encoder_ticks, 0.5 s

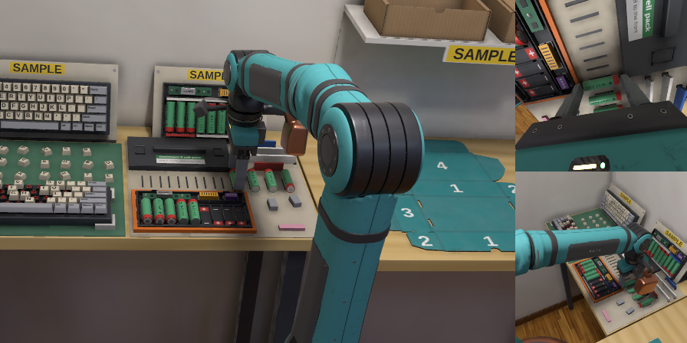R joints 14 -9 118 0 70 97, 538 -116 26, 0 0 -100, 94 -35 0, 70. Camera -721 670 917, 72 -48 -51, -49 -86 12
2203,1951,3393,2048,2844,3151,70

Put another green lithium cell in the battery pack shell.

2203,1950,3390,2048,2848,3151,54
